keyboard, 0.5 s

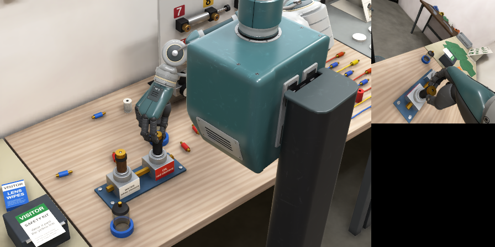R -69 996 1181, 0 100 0, -57 0 -82, 21, tips 15 29 125, 24 64 126, 7 66 126, -10 40 66, -21 39 59. Base. Camera 1136, 0 63 78, 100 -1 0

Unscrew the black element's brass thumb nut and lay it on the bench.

> a1 w1 q46 x19 thumb 4 37 -18 index -3 -18 -7 middle -2 -20 -10 ring 0 0 -5 little 1 1 -4
